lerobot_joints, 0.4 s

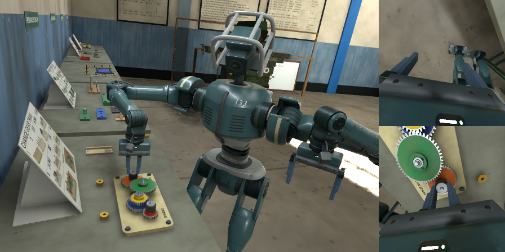R joints 89 55 -94 120 -94 86 18, 391 -215 77, 1 -1 -100, 73 -69 2, 25. L joints 148 95 -122 132 -75 112 -139, 272 373 208, -1 0 -100, 0 -100 0, 110. Torso joints 399. Base. Camera 1051 427 607, -80 -50 -34, -56 82 10
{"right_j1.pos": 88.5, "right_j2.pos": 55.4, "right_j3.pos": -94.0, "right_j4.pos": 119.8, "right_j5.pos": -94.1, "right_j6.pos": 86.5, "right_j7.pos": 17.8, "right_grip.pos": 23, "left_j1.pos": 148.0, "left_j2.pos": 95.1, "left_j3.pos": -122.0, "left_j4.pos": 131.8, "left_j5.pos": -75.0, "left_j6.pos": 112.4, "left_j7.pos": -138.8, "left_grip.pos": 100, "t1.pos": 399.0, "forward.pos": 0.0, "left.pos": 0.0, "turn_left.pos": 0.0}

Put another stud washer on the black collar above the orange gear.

{"right_j1.pos": 88.2, "right_j2.pos": 55.4, "right_j3.pos": -94.1, "right_j4.pos": 119.9, "right_j5.pos": -94.5, "right_j6.pos": 86.3, "right_j7.pos": 17.9, "right_grip.pos": 14, "left_j1.pos": 148.0, "left_j2.pos": 95.1, "left_j3.pos": -122.0, "left_j4.pos": 131.8, "left_j5.pos": -74.9, "left_j6.pos": 112.4, "left_j7.pos": -138.8, "left_grip.pos": 100, "t1.pos": 399.0, "forward.pos": -0.1, "left.pos": -0.1, "turn_left.pos": 0.0}
